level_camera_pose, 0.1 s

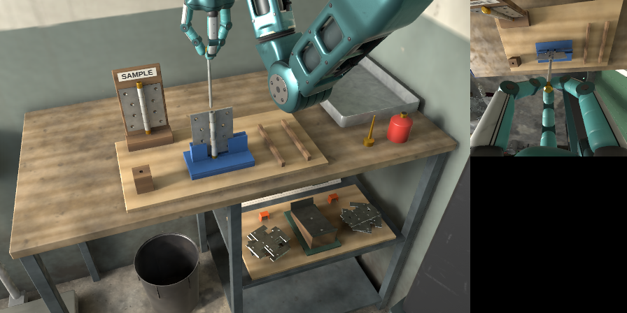R -61 380 792, -6 100 2, 95 7 -29, 9, tips 0 -13 152, 11 6 152, -11 7 152. Base. Camera 698, -1 64 77, 100 2 0
R485595448494600502595507471009t500500500i500500500m500500500 B500500500

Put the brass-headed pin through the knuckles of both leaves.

R484597448495600501595505471000t500508496i488493493m511493493
